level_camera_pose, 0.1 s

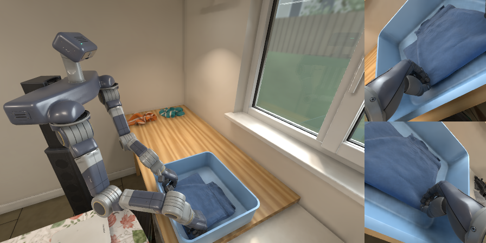R 37 715 405, -15 99 -7, 90 17 41, 2, tips 15 37 124, 21 54 124, 4 55 125, -13 57 122, -28 59 109. L -71 715 607, -15 99 -8, -90 -17 -41, 2, tips 15 -37 125, 21 -52 125, 4 -55 125, -12 -57 122, -27 -59 109. Base. Camera 1542, 0 46 89, 100 0 0
R509679351485599493590517541002t500500500i500500500m500500500r500500500l500500500 L482679402485599492410483459002t500500500i500500500m500500500r500500500l500500500 B500500500

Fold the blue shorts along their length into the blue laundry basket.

R509680351484598493589518541007t499500500i500506502m500503502 L482681402484598493411483459007t500499500i501491502m500497502r500499500
